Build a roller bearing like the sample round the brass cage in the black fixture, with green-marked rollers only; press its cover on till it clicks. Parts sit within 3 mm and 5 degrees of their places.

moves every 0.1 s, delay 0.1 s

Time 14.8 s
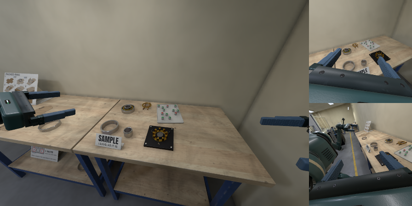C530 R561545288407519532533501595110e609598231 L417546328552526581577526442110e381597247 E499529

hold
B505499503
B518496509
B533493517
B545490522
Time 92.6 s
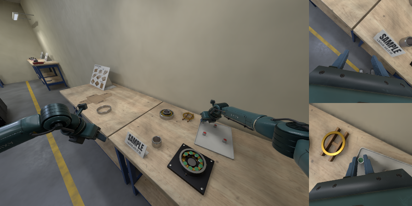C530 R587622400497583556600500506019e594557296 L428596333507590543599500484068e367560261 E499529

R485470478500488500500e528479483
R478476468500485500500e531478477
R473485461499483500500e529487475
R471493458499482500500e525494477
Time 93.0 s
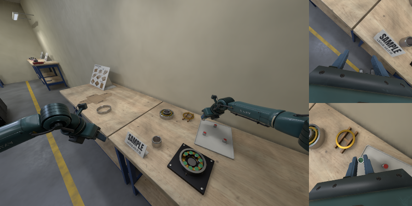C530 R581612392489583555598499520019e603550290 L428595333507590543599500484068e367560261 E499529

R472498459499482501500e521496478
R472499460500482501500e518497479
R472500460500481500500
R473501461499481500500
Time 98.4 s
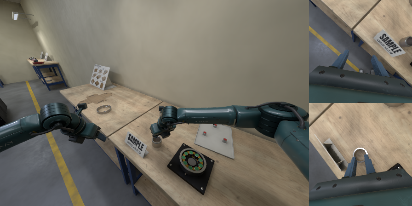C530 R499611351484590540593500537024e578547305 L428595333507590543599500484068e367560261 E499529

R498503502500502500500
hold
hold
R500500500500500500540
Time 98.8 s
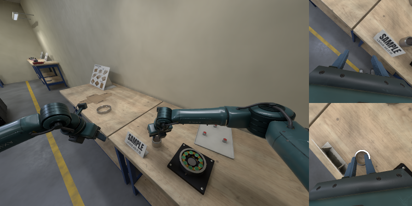C530 R498613352486591540595500532024e575548306 L428595333507590543599500484068e367559261 E499529

R500500500500500500540
R500500500500500500540
R500500500500499500540
R500500500500499500537
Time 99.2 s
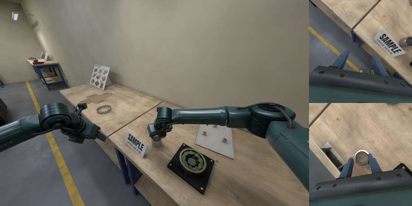C530 R498613352486591540595500532048e575548306 L428595333507590543599500484068e367559261 E499529

hold
hold
hold
hold
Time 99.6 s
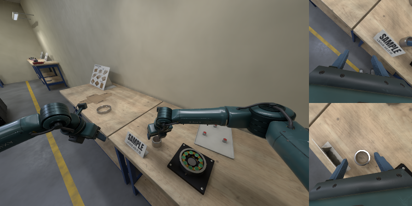C530 R498613352486591540594500533080e575548306 L428595333507590543599500484068e367559261 E499529

hold
R500504501
R501512503
R501518503
R501518502
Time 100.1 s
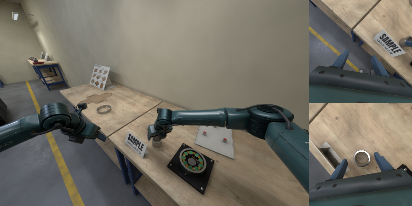C530 R498617353486591540594500533080e574551306 L428595333507590543599500484068e367559261 E499529

R500513500
R500506500
R500502500
hold
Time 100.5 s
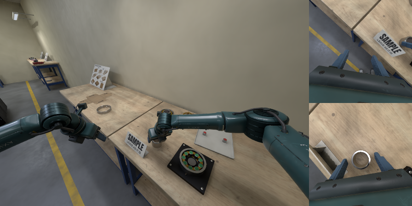C530 R498621354486591540594500533080e574553306 L428595333507590543599500484068e367559261 E499529

hold
R500500500500501500470
hold
hold
hold
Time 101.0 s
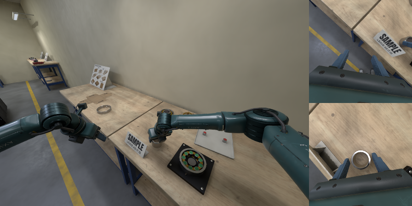C530 R498621354486591540595500532059e574553306 L428595333507590543599500484068e367559261 E499529

hold
hold
R500495500500500500491
R500487500
R504475498
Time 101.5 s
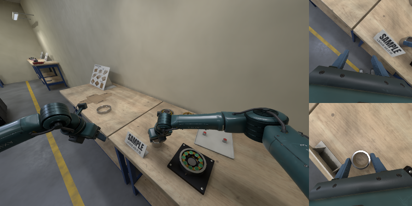C530 R498620353486591540595500532058e574552306 L428595333507590543599500484068e367559261 E499529

R510466492
R521465484
R532473477e536481485
R540484472500501500500
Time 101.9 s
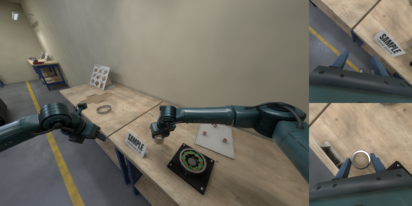C530 R504607349486591540595500532058e585544302 L428595333507590543599500484068e367559261 E499529

R543492469
R543498468500501500500
R543499469500501500500
R543501469
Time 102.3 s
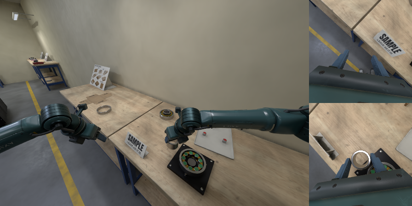C530 R520605337486590540595500531058e598544294 L428596333507590543599500484068e367560261 E499529

R541502470500501499500
R534505475e528501467
R523507483e519501476
R512506491e509502487
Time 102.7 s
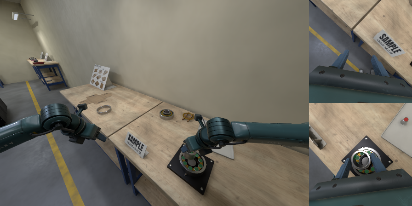C530 R536606325488590541595500530058e613544279 L428596333507590543599500484068e367560261 E499529

R505503496
hold
hold
R500499500
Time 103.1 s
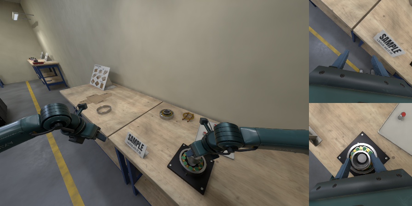C530 R540608323488591541595499530058e616545275 L428596333507590543599500484068e367560261 E499529

R500503500
R500509500
R500513500
R500512500
R500510500
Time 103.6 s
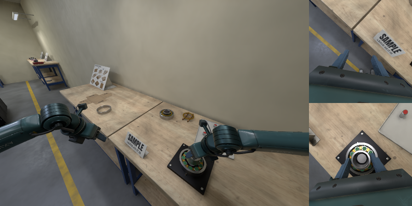C530 R540611323488591540595499530058e616547276 L428596333507590543599500484068e367560261 E499529

R500509499
R500510499
R499509500
R499507500
